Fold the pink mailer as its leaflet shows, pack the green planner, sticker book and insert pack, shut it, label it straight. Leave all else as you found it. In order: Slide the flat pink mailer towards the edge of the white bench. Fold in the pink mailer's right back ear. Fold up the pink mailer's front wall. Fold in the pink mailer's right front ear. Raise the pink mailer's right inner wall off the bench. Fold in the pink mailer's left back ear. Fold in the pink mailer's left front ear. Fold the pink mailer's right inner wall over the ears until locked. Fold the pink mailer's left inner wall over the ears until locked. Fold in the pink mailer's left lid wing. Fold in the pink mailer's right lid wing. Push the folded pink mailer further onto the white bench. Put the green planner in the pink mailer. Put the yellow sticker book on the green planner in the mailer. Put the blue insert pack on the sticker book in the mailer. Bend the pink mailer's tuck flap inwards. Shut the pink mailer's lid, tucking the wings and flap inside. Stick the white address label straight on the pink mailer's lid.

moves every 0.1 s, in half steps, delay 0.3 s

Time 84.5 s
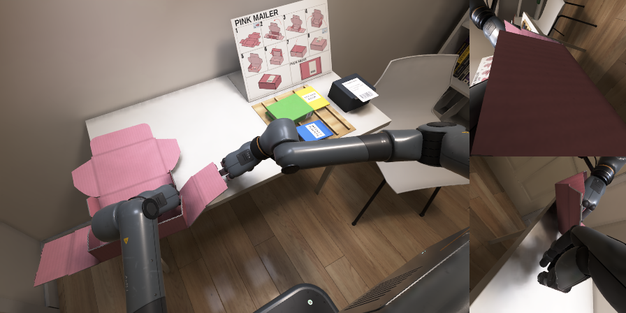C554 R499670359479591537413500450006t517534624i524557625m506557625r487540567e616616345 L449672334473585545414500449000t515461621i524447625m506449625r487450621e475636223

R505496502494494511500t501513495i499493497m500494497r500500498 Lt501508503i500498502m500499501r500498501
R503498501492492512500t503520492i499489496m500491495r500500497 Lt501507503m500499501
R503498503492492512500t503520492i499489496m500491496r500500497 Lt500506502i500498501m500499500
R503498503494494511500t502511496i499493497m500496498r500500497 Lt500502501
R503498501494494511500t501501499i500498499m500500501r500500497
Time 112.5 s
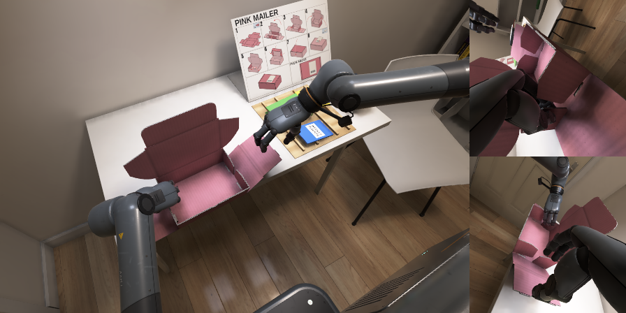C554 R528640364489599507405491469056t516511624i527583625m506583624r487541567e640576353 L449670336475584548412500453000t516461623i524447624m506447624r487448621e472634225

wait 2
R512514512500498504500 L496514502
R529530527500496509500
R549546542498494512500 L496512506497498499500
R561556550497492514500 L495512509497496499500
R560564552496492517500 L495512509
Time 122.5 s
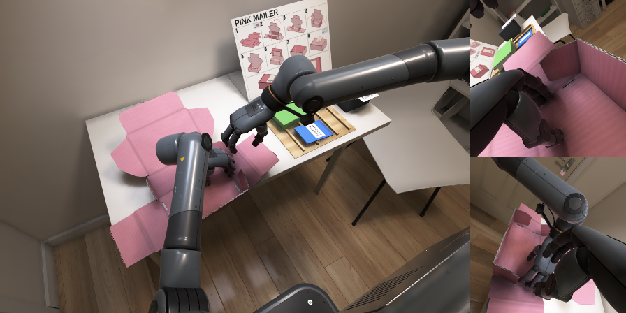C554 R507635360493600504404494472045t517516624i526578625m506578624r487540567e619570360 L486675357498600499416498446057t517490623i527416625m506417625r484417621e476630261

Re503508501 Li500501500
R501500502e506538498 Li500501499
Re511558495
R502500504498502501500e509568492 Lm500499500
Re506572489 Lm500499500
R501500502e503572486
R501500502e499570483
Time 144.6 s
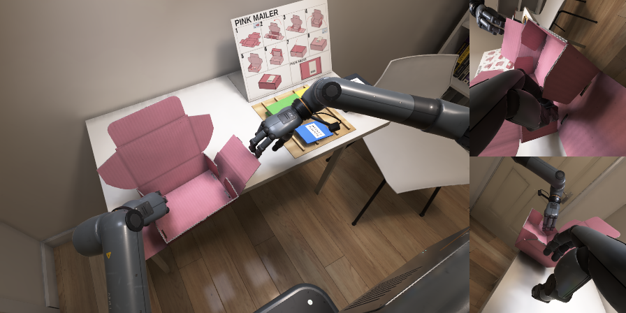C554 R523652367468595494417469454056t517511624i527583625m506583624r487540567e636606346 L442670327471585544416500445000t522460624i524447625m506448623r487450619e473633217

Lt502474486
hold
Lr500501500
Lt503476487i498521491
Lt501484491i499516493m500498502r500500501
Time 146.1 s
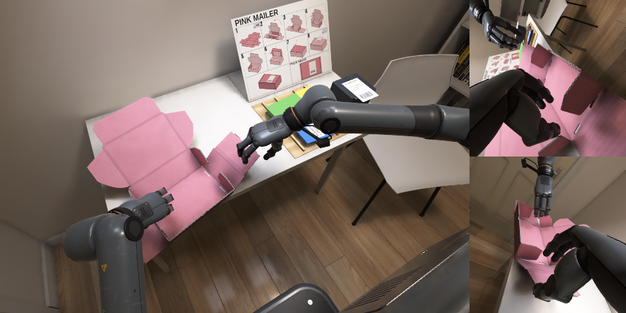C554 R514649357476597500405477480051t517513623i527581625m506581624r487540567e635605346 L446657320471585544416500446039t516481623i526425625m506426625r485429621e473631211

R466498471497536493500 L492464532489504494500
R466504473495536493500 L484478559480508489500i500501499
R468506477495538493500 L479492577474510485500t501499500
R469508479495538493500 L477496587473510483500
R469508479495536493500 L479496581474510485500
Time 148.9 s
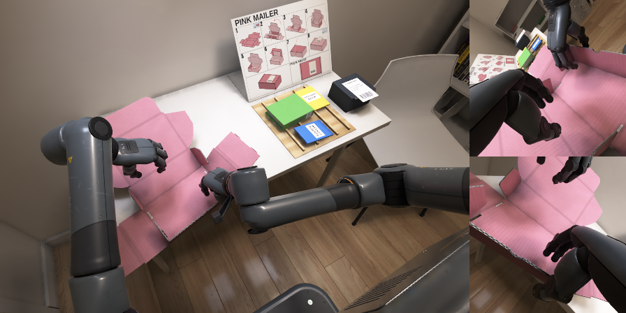C554 R487666335500600500433500574051t517513623i527581625m506581624r487540567e593631327 L442644344492598518410500456038t517480623i526426624m506426625r485425621e455616249

Rt500501500
R500500500t500506500i500495500m500495500
hold
Ri500495500
Rt500504500i500495500m500495500
Rt500503500i500495500
Rt500503500i500495500m500496500
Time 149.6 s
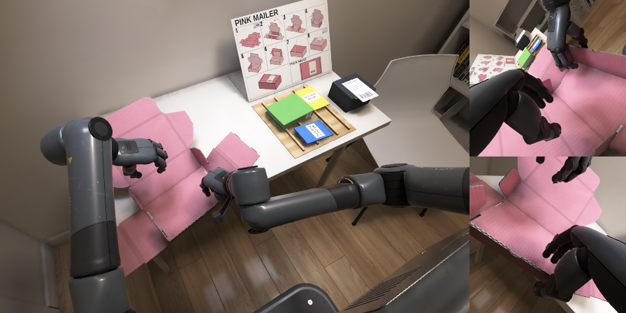C554 R487666335500600500433500574042t517518623i526577625m506577624r487540567e593631327 L442644343492598518410500456038t517480623i526426624m506426625r485425621e455616249

Rt500503500i500495500m500496500
Rt500503500i500495500m500496500
Rt500504500i500495500m500496500
Rt500504500i500495500m500496500
Rt500504500i500495500m500496500
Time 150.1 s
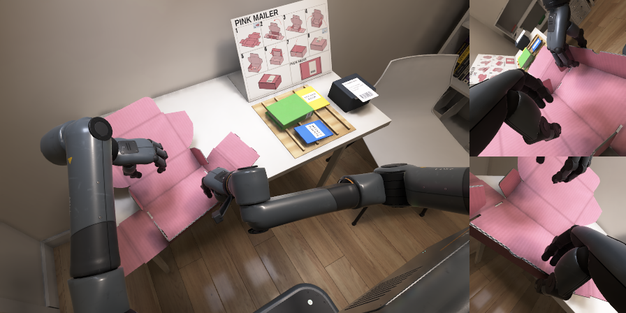C554 R487666335500600500433500574032t517522623i526569625m506571624r487540567e593631327 L442644343492598518410500456038t517480623i526426624m506426625r485425621e455616249

Rt500504500i500495500m500496500
Rt500504500i500495500m500496500
Rt500504500i500495500m500496500
Rt500504500i500495500m500496500
Rt500504500i499495500m500496500
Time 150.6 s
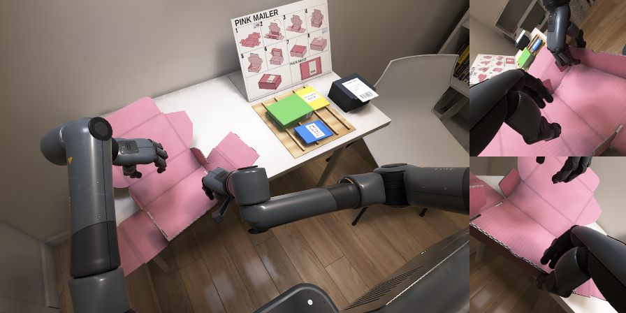C554 R487666335500600500433500574019t517527623i525562625m506565624r487540567e593631327 L442644343492598518410500456038t517480623i526426624m506426625r485425621e455616249

Rt500505500i499494500m500496500
Rt500505500i500495500m500495500
Rt500505500m500495500
Rt500505500m500495500
Rt500499500m500495500
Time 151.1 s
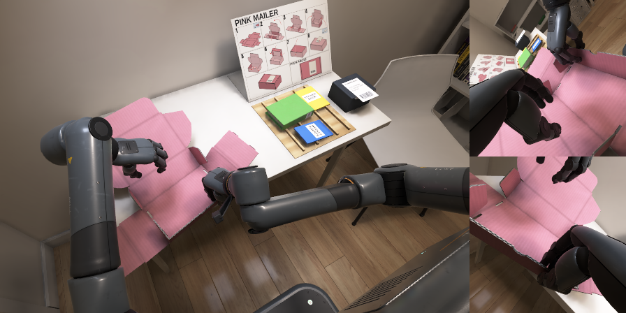C554 R487666335500600500433500574007t517533624i524554625m506559624r487540567e593631327 L442644343492598518410500456038t517480623i526426624m506426625r485425621e455616249

Rt501507498i500494498m500498499
Rt502520492i499488495m500494495r500500497
Rt504531486i499484493m500489493
Rt504531485i499483492m500488493r500500497
Ri499482492r500500497
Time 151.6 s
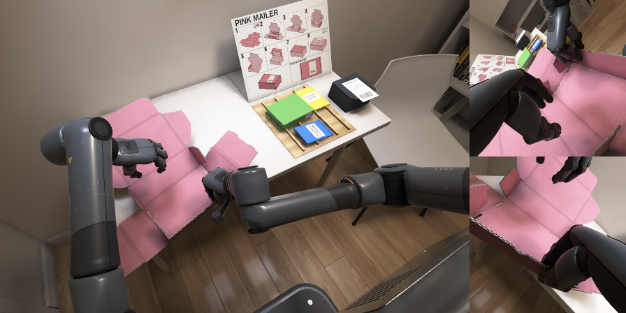C554 R487666335500600500433500574001t517535624i524552625m506553624r487540567e593631327 L442644343492598518410500456038t517480623i526426624m506426625r485425621e455616249

Rt505529486r500500497
Rr500500497
Rr500500497
hold
R502500499r500501497
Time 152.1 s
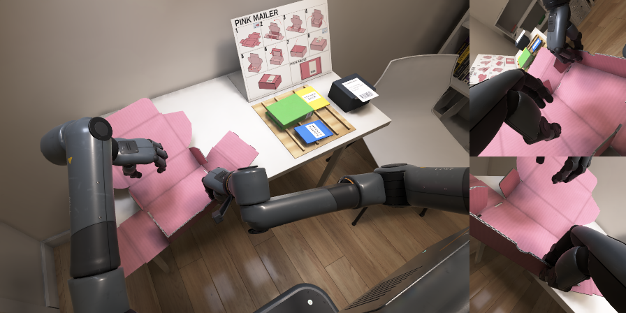C554 R487666335499600500433500574000t516538623i524551625m506552623r487540562e593631327 L442644343492598518410500456038t517480623i526426624m506426625r485425621e455616249

R504500500500502500500
R507500501500506500500
R511500500500510500500m500489494r500501499
R514500498499512498500e503502501
R517500499499512498500
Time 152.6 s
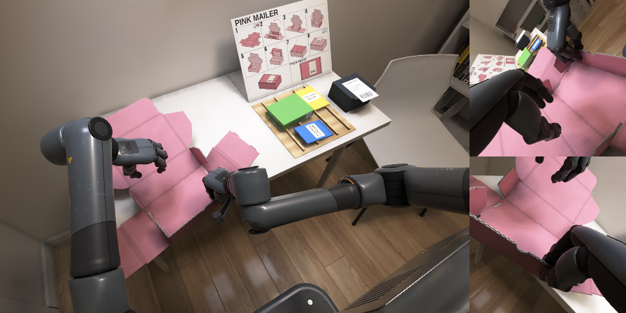C554 R487666335499600500434499575000t516538623i524551625m506552623r487541558e593632327 L442644343492598518410500456038t517480623i526426624m506426625r485425621e455616249

R518500501502514499500
R520500500500516500500
R520500500499516498500
R518500501499516498500
R515500500500514500500
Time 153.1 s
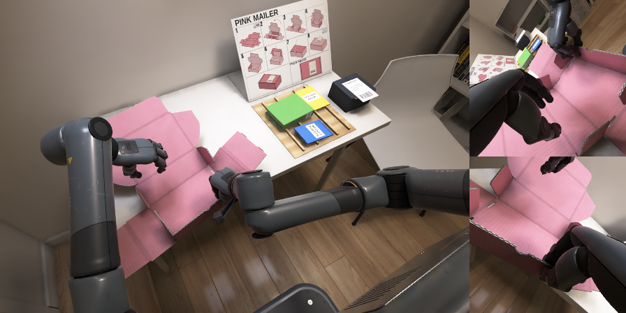C554 R492666335499600501443499582000t516538623i524551625m506553623r487542557e595633326 L442644343492598518410500456038t517480623i526426624m506426625r485425621e455616249

R513500501500512500500
R509500500500510500500
R506500499
R503502501499504498500
hold
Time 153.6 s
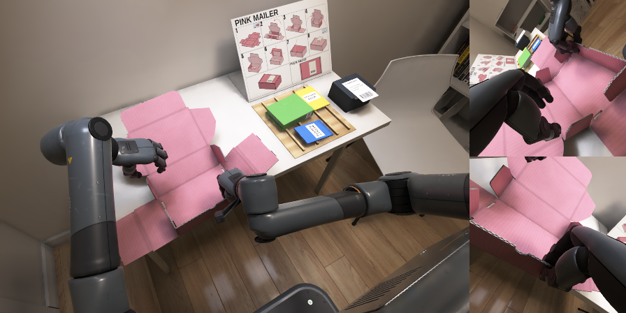C554 R496666335499600500454499589000t516538623i524551625m506553623r487542557e596635323 L442644343492598518410500456038t517480623i526426624m506426625r485425621e455616249

R500500500
hold
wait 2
R499500498500504500500
R497500499500508500500
R497500497500510500500
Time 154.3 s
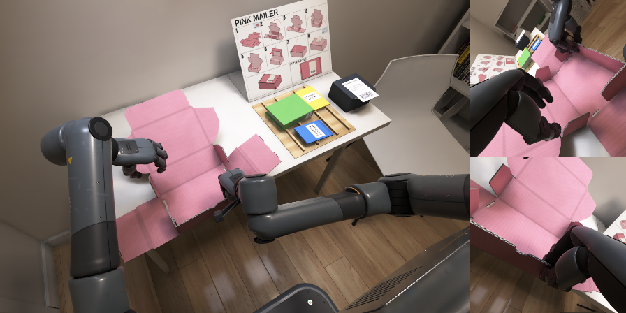C554 R496666335500600500456500590000t516538623i524551625m506553623r487542557e596635323 L442644343492598518410500456038t517480623i526426624m506426625r485425621e455616249

R497500499500508500500t507529486i499482491r500501499
R499500498500506500500
R500500500500504500500
hold
hold
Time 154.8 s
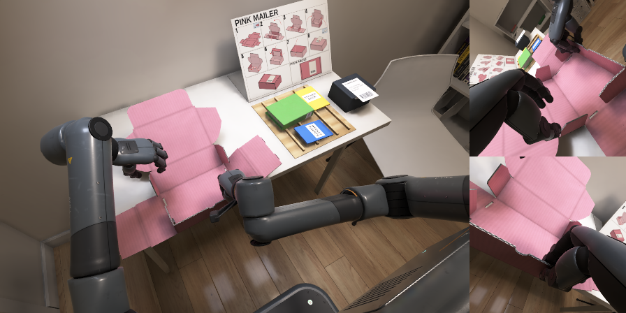C554 R496666334500600500462500592000t516538623i524550625m506553624r486542557e594635321 L442644343492598518410500456038t517480623i526426624m506426625r485425621e455616249

Rt506528488i499483492m500489494
Rt503514495i499492496m500495497
Rt500499500i500501500m500499500
Rm500501500
Rt500499500i500501500m500502500
Rt500499500i500502500m500502500
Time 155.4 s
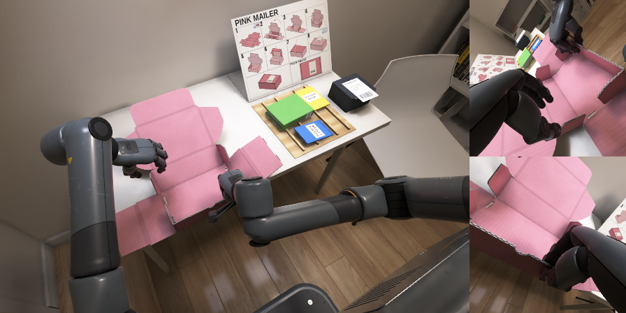C554 R495666334500600500463500593000t516537623i524551625m506553624r486543556e594635321 L442644343492598518410500456038t517480623i526426624m506426625r485425621e455616249

Rt500498500i500504500m500503500
Rt501491500i501512500m500509501r500498504
Rt501486500i501515500m500514500r500499505
Rt501483500i502516500m500518500r500499505
Ri501515500m500514500r500499506
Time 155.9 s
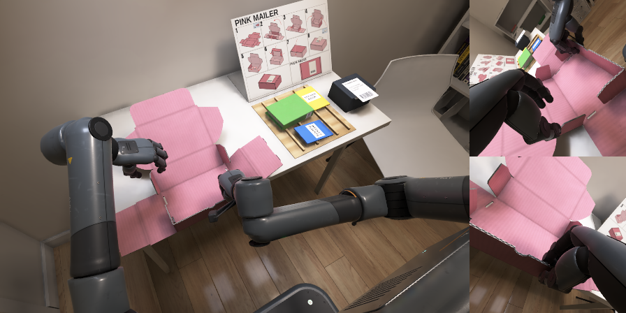C554 R496666335500600500463500593005t516534623i524555625m506557624r486543556e593635321 L442644343492598518410500456038t517480623i526426624m506426625r485425621e455616249

Rt500494500r500499505
Rr500499504
hold
Rr500500501
Rr500500501
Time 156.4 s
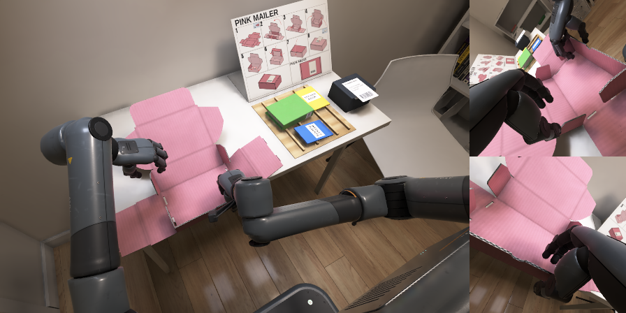C554 R495666334500600500463500593044t517516623i526576625m506577624r487541565e593635321 L442644343492598518410500456038t517480623i526426624m506426625r485425621e455616249

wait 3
R500490500
R500476500
R500458500 L501502497
R500444500 L500508496
R498444501500496500500e487488515 L499516494501496502500
R497458503500488500500 L500524491503494501500
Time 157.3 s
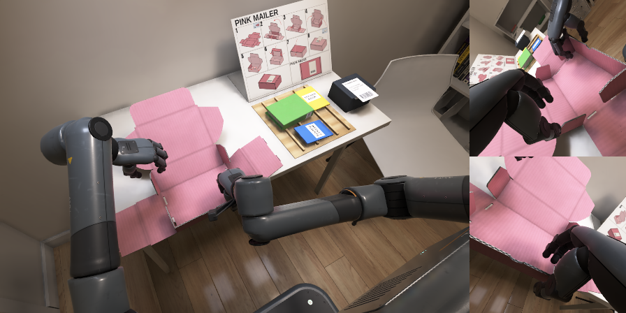C554 R495664334499600500463500593044t517516623i526577625m506577624r487540567e593635321 L442644343492598518410500456038t517480623i526426624m506426625r485425621e455616249

R495474509500478500500 L500522491503494501500
R492488512500470500500 L499518492
R491498515502466499500 L500510496
R489498516503464501500
R489498514501464502500
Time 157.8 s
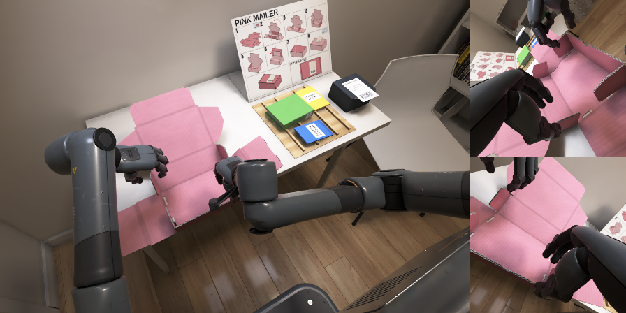C554 R495652335499600500455500589045t517516623i526577625m506577624r487540567e591633325 L442648341490598518412500453038t517480623i526426624m506426625r485425621e456619245

R490498513499464503500
R490500513501464502500
R490500513501464502500e518480527
R490498513501464502500
R491498515500464500500
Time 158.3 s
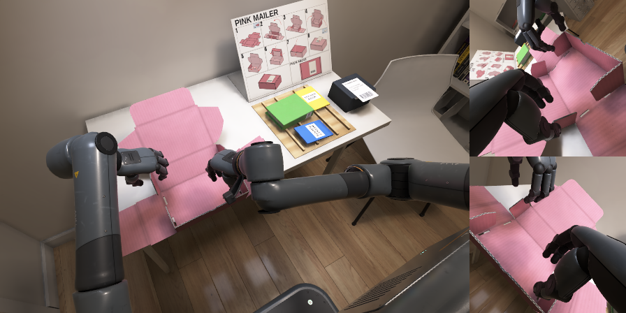C554 R492651339499600501428499570045t517516623i526577625m506577624r487540567e596630331 L442650341490598519412500453038t517480623i526426624m506426625r485425621e457619244

R491500515500464500500
R489502514501464502500
R489508516501464502500
R489512516500464500500
R491516515500464500500
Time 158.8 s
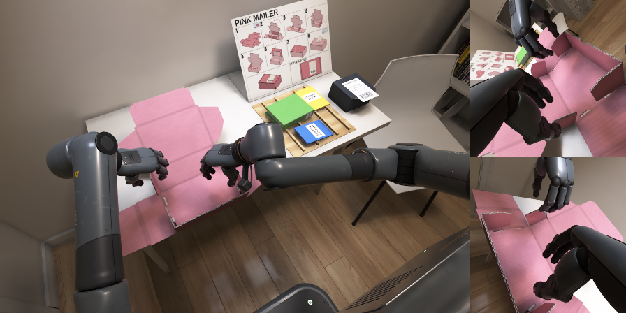C554 R489651343499600501409499541045t517516623i526577625m506577624r487540567e600624338 L442650341490598519412500453038t517480623i526426624m506426625r485425621e457619244

R491518515498464501500
R491520515498464501500
R489518516501466502500
R492534512501472502500
R495556509500480500500
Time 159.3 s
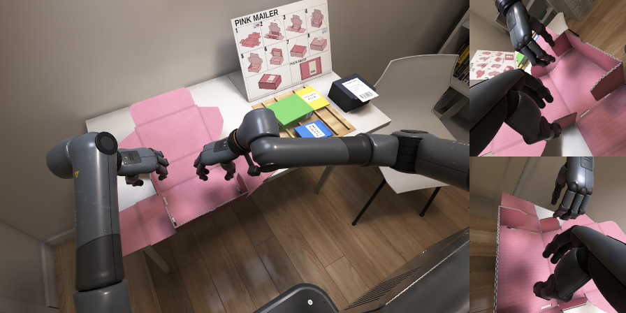C554 R487655347499600500400499508045t517516623i526577625m506577624r487540567e600619343 L442650341490598519412500453038t517480623i526426624m506426625r485425621e457619244

R497572503500490500500
R500576500
R502566499
R500546500500500500500
R500532500
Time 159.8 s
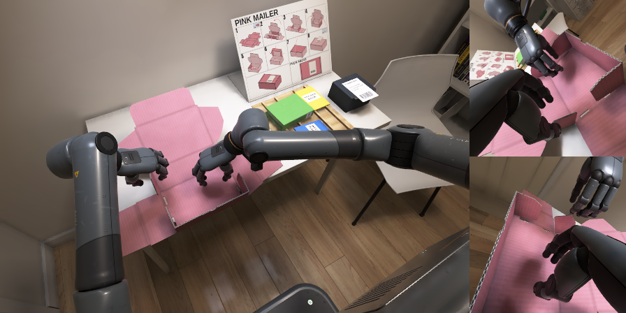C554 R485667350499600500401499486045t517516623i526577625m506577624r487540567e597618343 L442650341490598519412500453038t517480623i526426624m506426625r485425621e457619244

R504538498
R504540500
Rt501503501
Rt502504501
hold
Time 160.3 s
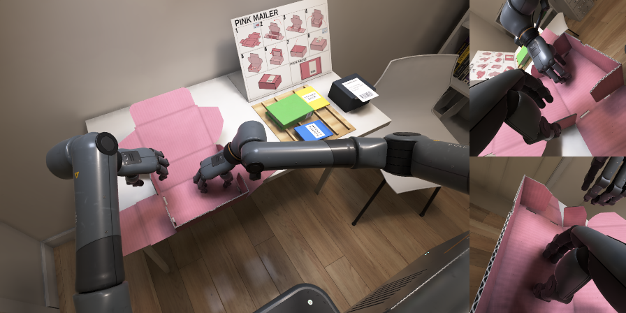C554 R484675350499600501401499485047t516514623i526577625m506577624r487540567e595620341 L443649340490598519412500453038t517480623i526426624m506426625r485425621e457619244

Rt502505501
Ri500501500
Rt503506501
L492506508
Rt503506501 L491508510
Rt503506501
Rt503507501
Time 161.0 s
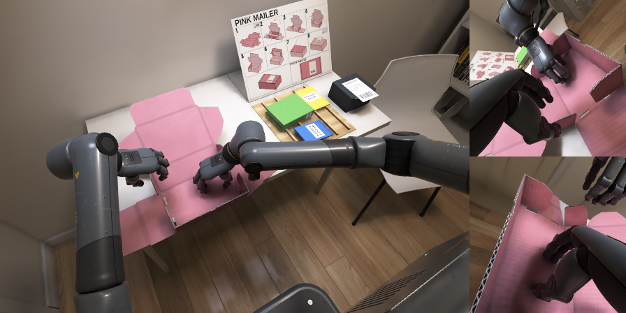C554 R484675350500600501401500485047t516514623i526578625m506577624r487540567e595619341 L443649340490598519412500453038t517480623i526426624m506426625r485425621e457619244

hold
hold
Rt503507500 L494512507t500497500i500503500m500505499r500503500
L493522509497498499500t500496500i500504500m500506499r500504500
Rt503507500 L493532514t500496500i500504500m500506500r500504500
L492538517t500496500i500504500m500505500r500504500
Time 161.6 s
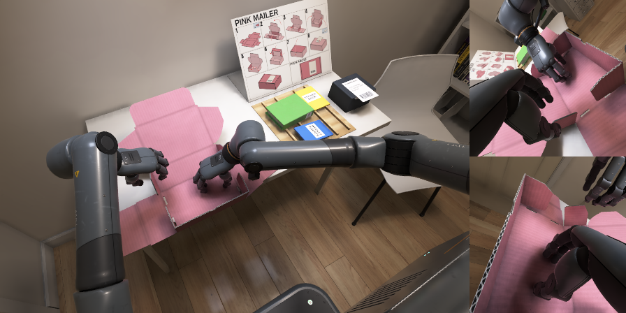C554 R484675350501600501401501485046t517515624i526578625m506577624r487540567e594619341 L442650341490598519412500453038t517480623i526426624m506426625r485425621e457619245

Rt503508499 L492544517499500498500t500496500i500504500m500505500r500504500
L491542515497500497500t500496500i500504500m500505500r500504500
L492536512t500496500i500504500m500505500r500504500
Ri500499500 L494526511t500496500i500504500m500505500r500504500
L495516509t500496500i500504500m500505500r500504500
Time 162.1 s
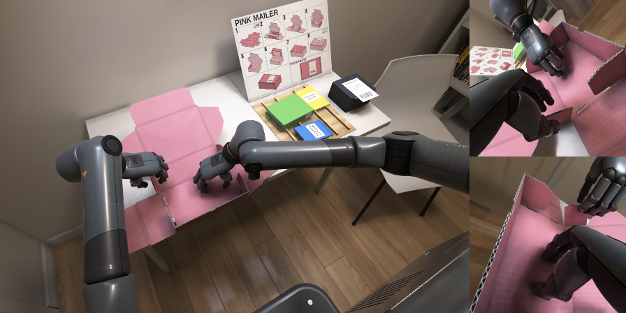C554 R484675350501600501401501485046t517515624i526578625m506577624r487540567e594619341 L441659344491598517412500452024t517474624i525432624m506435624r486432620e458620248

Lt500496500i500504500m500505500r500504500
Lt500496500i500504500m500505500r500504500
Rt503509500 Lt500496500i500505500m500505500r500504500
Lt500496500i500505500m500505500r500504500
Lt500496500i500505500m500504500r500504500
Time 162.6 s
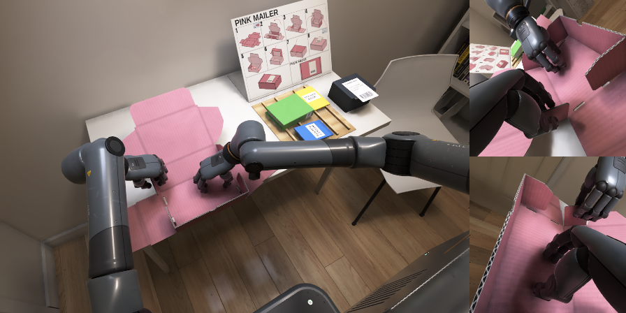C554 R484675350500600501401500485046t517515623i526578625m506577624r487540567e595619341 L441662345491598517412500452012t517469624i525438625m506442625r486438620e459620250

Lt500495500i500505500r500504500
Lt500501500i500505500m500500499r500504500
Lt500493498i500503499m500503498r501508500
Rt503510500i500498500 Lt502482493i499508496m500507496
Lt504471487i499513493m500510495r500504498
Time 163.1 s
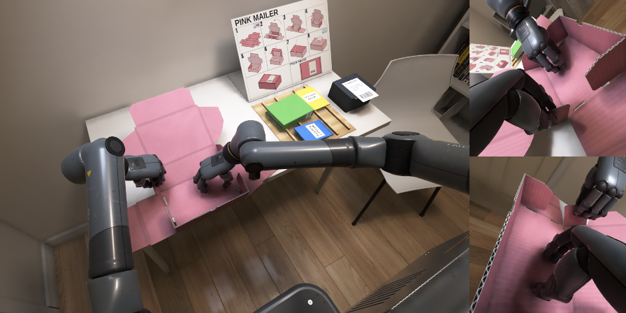C554 R484675350500600501401500485046t517515623i526578625m506577624r487540567e595619341 L441662345491598517412500452002t517464624i524446625m506447626r487444621e459620250

Lt504469485i499513493m500511495r501506497
Rt503510500 L499506498503498501500i499513493
L502508495506498504500r500505498
Rt503510500 L506514489511498506500t505471486r500506497
Rt502510500 L508518483514500507500
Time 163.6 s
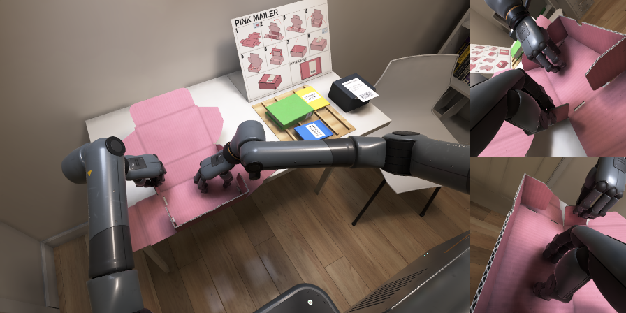C554 R485675350500600501401500485045t517515623i526577625m506577624r487540567e595619341 L441662345491598517412500452000t516462623i524449623m506447625r487447621e459620250

Rt502510500 L509522481517500508500
Rt502510500 L506528480517498508500r500504498
Ri500501500 L506532478517498508500
Rt503509500 L506534478517500508500
R500540500 L505536481514500507500
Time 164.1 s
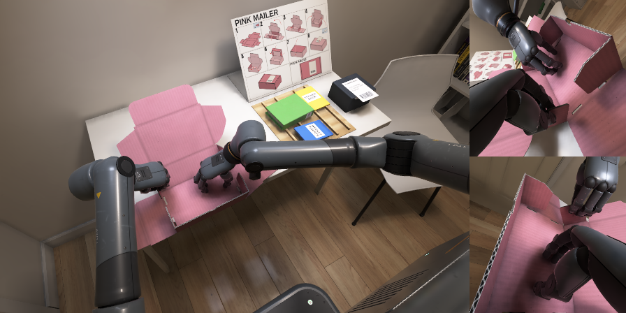C554 R485675350500600501401500485044t517516624i526576625m506577624r487540567e595619341 L444663342483593531412500452000t516462623i524448623m506448624r487448620e461625240

L505536482511498506500
L503534486508498503500
L499530492503498501500
Rt503508500 L495522498
L494520501t507471486i499513494r500503499
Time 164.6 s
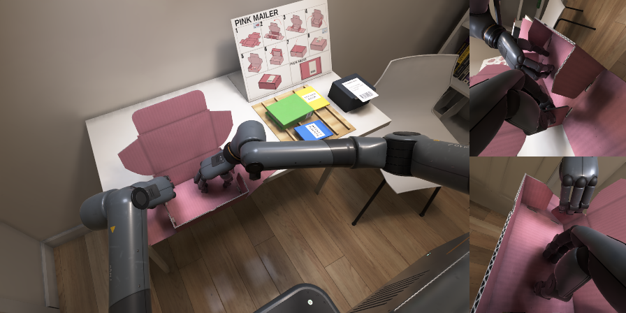C554 R485675350500600501401500485044t516517624i526577625m506577624r487540567e595619341 L447667336475585546412500452000t515462623i524448623m506448624r487447620e467630226

hold
L492518501497500497500
hold
Rt504508500
R503536501t504506500i500502500m500503500
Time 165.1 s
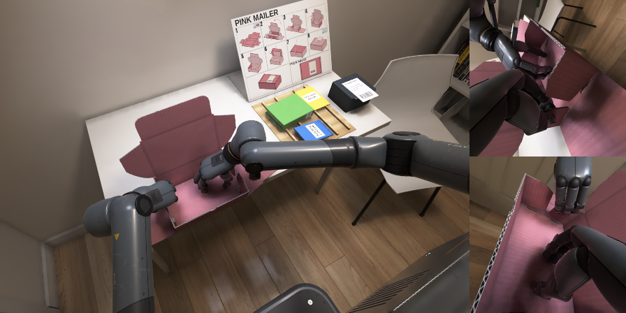C554 R485675350500600501401501485044t516516624i526577625m506577624r487540567e595619341 L447668335474584548412500452000t515462623i524448623m506448624r487447620e469631223

R502518499498498505500t504501501i501506500m500506500 Lt508471486
R502492499496496506500t503500501
R499454498496494506500t503497501
R502414504499494507500t501496500i500501500 L496516502
R512402503500492504500t498495499
R524406505502490504500t497495499
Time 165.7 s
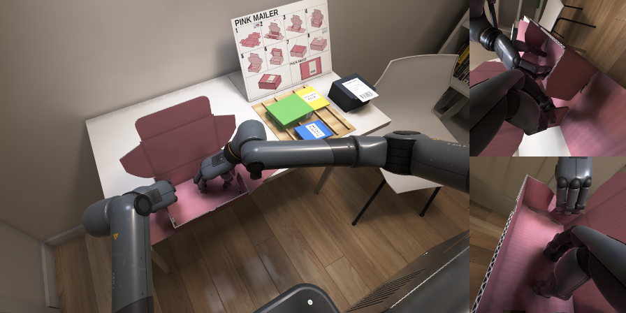C554 R485675350500600500401500483048t519518624i527582625m506582624r487540567e596619342 L447668335474584548412500452000t516462623i524448623m506448624r487447620e469631223

R537414510502488504500e541466528
R552422514502488506500e552466525
R566442521504490505500
R577462527503492503500
R587484534503494503500
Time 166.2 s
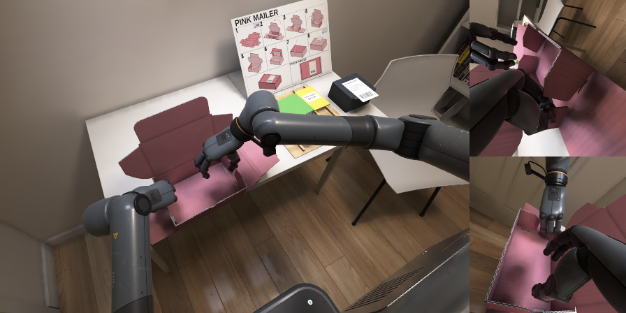C554 R490651351495600501403496475055t517511624i527583625m506583624r487540567e603612348 L447668336474584547412500452000t517461623i524448624m506448624r487448620e469631223

R593496538504498505500
R593502538504498505500 L496512500
R590504537503498503500
R573504532503498503500
R552504523
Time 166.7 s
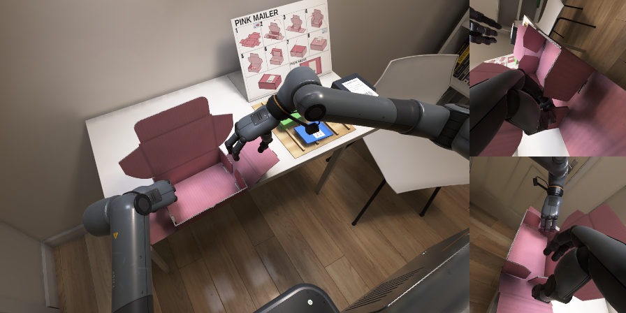C554 R511641358490599504405492469056t517511624i527583625m506583624r487540567e625607349 L447668336474584547412500452000t517461623i524448624m506448624r487448620e469631223

R524502511
R506502504500500500500
hold
hold
hold
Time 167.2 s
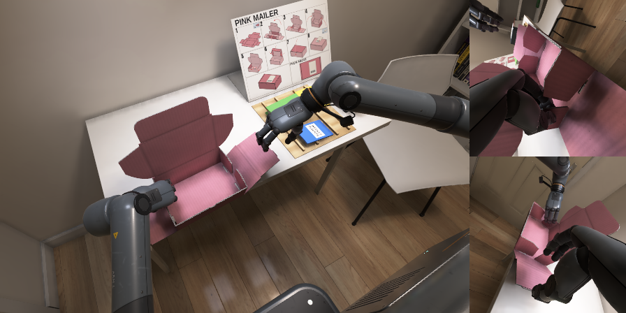C554 R529641365487599506406490468056t517511624i527583625m506583624r487540567e641603345 L447668336474584547412500452000t517461623i524448624m506448624r487448620e469631223

hold
R496504502
R494504502
hold
hold
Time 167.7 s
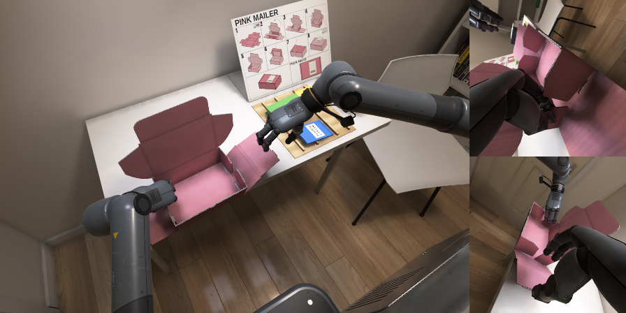C554 R529641365487599507406489468056t517511624i527583625m506583624r487540567e641603344 L447668336474584547412500452000t517461623i524448624m506448624r487448620e469631223

Lt508472486i499514493r500504498
hold
R505508507
R515518515499498503500
R531530526497494508500 L497512499
R545542537496492511500 Lr500502499
